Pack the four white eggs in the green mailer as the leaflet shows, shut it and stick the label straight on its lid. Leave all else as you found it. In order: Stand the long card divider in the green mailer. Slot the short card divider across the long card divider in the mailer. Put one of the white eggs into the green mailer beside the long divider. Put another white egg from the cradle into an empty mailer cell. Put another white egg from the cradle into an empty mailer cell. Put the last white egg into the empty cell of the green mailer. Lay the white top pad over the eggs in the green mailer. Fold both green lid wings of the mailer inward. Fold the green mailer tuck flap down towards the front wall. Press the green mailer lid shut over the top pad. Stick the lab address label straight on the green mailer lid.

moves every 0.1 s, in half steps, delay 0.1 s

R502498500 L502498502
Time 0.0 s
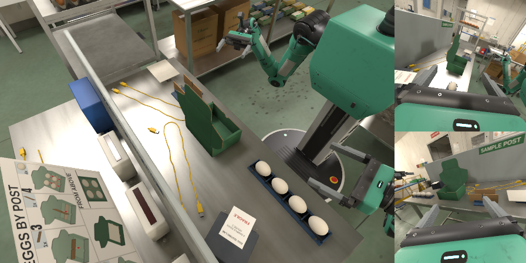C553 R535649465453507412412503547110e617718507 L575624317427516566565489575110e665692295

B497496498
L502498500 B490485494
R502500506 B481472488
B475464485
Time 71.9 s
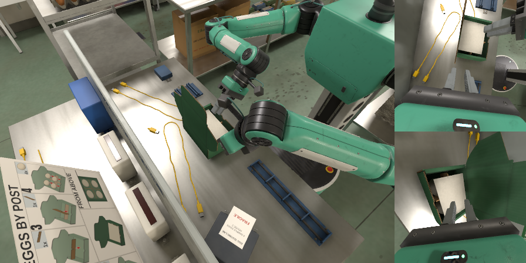C553 R515653382443572461441431458022e521636490 L520636340476590536583499555021e622614307

R515524511504500492500
R517530511507500490500
R517532511509500488500
R515534511509500486500
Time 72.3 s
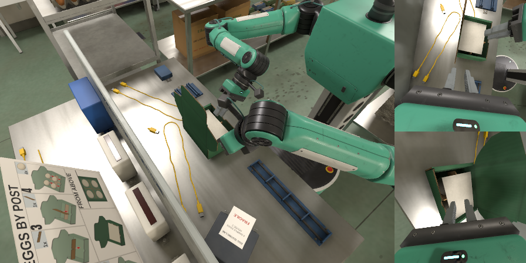C553 R518658384447577463437436456022e522638490 L520636340476590536583499555021e622614307

R514534509509500486500
R512522509509500488500
R514508509506500492500
R515490511
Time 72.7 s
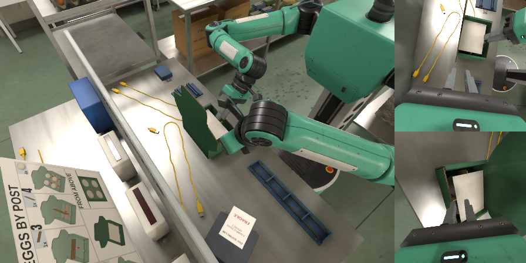C553 R521664386454583468432444452021e522641490 L520636340476590536583499555021e622614307

R517476513
R515458519500500498500
R511448525502500496500
R488442531507500490500
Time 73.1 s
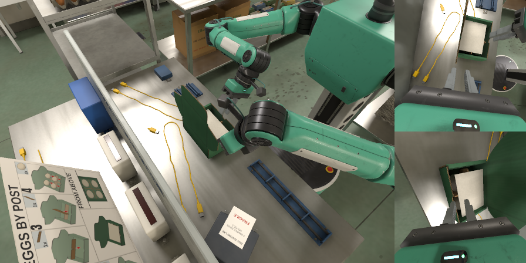C553 R524658389456584469431446452022e522638491 L520636340477590537583499555021e622614307

R466438538511500487500
R445436545513500481500
R435436549513500479500e496444530
R430442542515500477500e499436520 Le496498504
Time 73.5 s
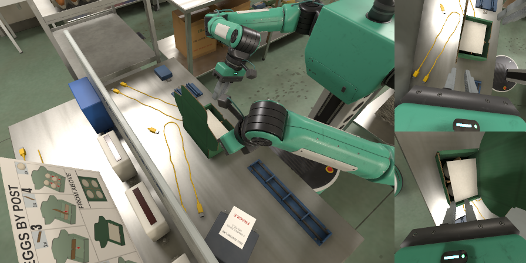C553 R515646397466591476426458448022e521631495 L520636340476590536583499555021e622614307

R426448530515500477500e502432504
R422462506517500475500e502438468
R416478489519500475500e505444444
R415484477519500475500e508442418
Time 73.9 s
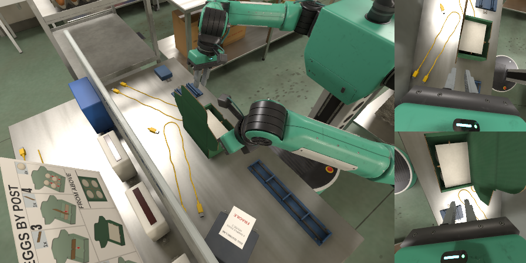C553 R499637401483598488420479444022e521617495 L520636340476590536583499555021e622614307

R419488478517500475500e515444407
R439488481513500483500e517458415
R460492490509500490500e515476439
R482496495504500496500
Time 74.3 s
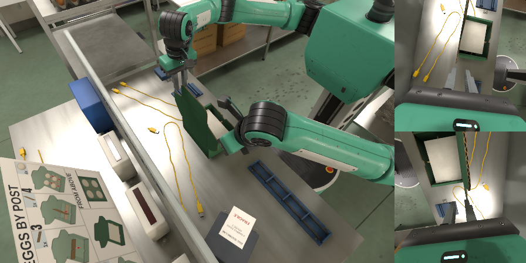C553 R483635397499600499418499443022e523606479 L520636340477590537583499555021e622614307

hold
hold
hold
R516502505496500506500
